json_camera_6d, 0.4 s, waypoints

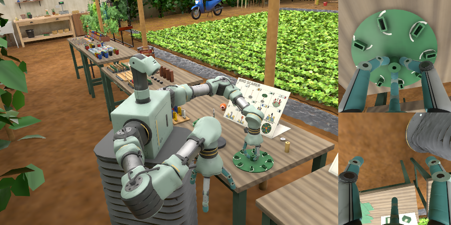R 139 267 978, 10 90 42, 30 -43 85, 142, tips 0 -82 147, 71 41 147, -71 41 147. L 456 238 1564, 9 90 43, 73 -35 58, 27, tips 0 22 147, 19 -11 147, -18 -10 147. Base. Camera 942, -9 -90 -42
{"right": {"position": [0.139, 0.267, 0.978], "rotation": [-0.949, -0.043, 0.312, 0.300, -0.425, 0.854], "gripper": 0.142, "thumb": [0.000, -0.082, 0.147], "index": [0.071, 0.041, 0.147], "middle": [-0.071, 0.041, 0.147]}, "left": {"position": [0.456, 0.238, 1.564], "rotation": [-0.675, -0.261, 0.690, 0.733, -0.348, 0.584], "gripper": 0.027, "thumb": [0.000, 0.022, 0.147], "index": [0.019, -0.011, 0.147], "middle": [-0.018, -0.010, 0.147]}, "base": [0.000, 0.000, 0.000]}

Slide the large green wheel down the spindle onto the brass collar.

{"right": {"position": [0.139, 0.267, 0.978], "rotation": [-0.949, -0.044, 0.312, 0.300, -0.426, 0.854], "gripper": 0.142, "thumb": [0.000, -0.082, 0.147], "index": [0.071, 0.041, 0.147], "middle": [-0.071, 0.041, 0.147]}, "left": {"position": [0.456, 0.238, 1.563], "rotation": [-0.674, -0.261, 0.691, 0.733, -0.349, 0.584], "gripper": 0.007, "thumb": [0.000, 0.008, 0.141], "index": [0.001, -0.001, 0.138], "middle": [0.000, 0.000, 0.138]}, "base": [0.000, 0.000, 0.000]}
